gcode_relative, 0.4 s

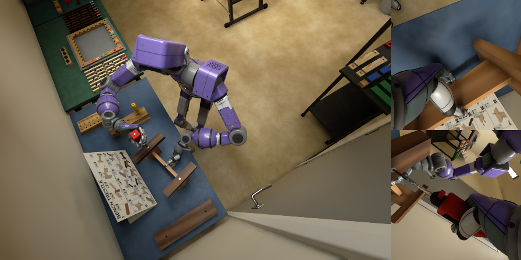R 491 38 1167, 59 81 0, -81 59 2, 0, tips 15 38 120, 20 54 122, 6 45 120, -11 51 119. L 495 135 887, 97 -26 0, 0 0 100, 63, tips 15 -5 124, 21 -83 126, 4 -83 125, -13 -83 122. Base. Camera 587 465 2111, -29 -23 -93, -49 87 -6

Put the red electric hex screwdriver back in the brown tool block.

T1 G91 G1 X-0.5 Y0.1 Z0.3 A0.0 B0.1 C0.3 S0.0
T2 G91 G1 X0.6 Y0.1 Z1.2 A0.0 B-0.3 C0.0 S48.4
T2 M100 (thumb) -1.4 -0.4 -0.9
T2 M100 (index) -0.7 1.5 -0.8
T2 M100 (ring) 1.0 -0.1 0.1
